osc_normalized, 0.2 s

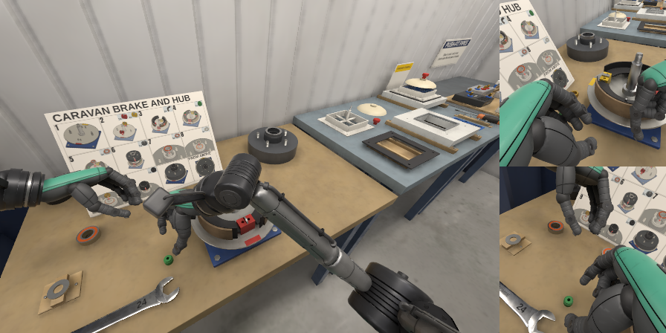R 374 108 133, -25 34 -91, 81 58 0, 26, tips 15 18 124, 15 76 125, 7 44 74, -10 40 66, -21 39 60. L 445 196 160, -19 -60 -78, -88 45 -13, 17, tips 15 -31 124, 21 -63 125, 4 -63 125, -12 -63 122, -28 -66 110. Base. Head -8 32. Camera 151 -12 491, 76 -12 -64, -14 -99 2

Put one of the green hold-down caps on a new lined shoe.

[0.099, 0.082, -0.220, -0.061, -0.037, 0.061, 0.45, 0.000, 0.000, 0.000, 0.000, 0.000, 0.000, 0.000, 0.000, 0.000, 0.000, 0.000, 0.000, 0.000, 0.000, 0.000, -0.006, 0.090, 0.009, -0.060, 0.126, 0.144, 0.65, 0.000, 0.000, 0.000, 0.000, 0.000, 0.000, 0.000, 0.000, 0.000, 0.000, 0.000, 0.000, 0.000, 0.000, 0.000, 0.000, 0.000, 0.000, 0.000, 0.000]
